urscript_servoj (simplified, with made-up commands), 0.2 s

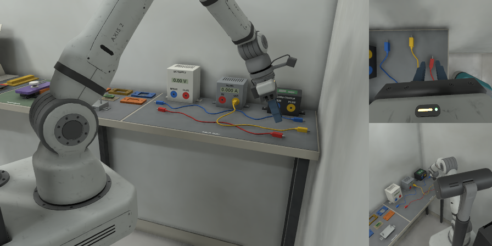R joints 8 30 101 -33 37 75, 641 -153 66, 22 -36 -91, -85 -53 0, 26. Torso joints 412. Base. Camera -165 -600 399, 63 67 -38, 73 -68 1
servoj([0.1387, 0.5302, 1.7663, -0.5698, 0.6387, 1.3051])
rq_move(195)
set_torso([0.412])
set_base([0.000, 0.000, 0.0000])

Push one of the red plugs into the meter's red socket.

servoj([0.1276, 0.5570, 1.7531, -0.6080, 0.6690, 1.4340])
set_base([0.000, 0.000, 0.0001])
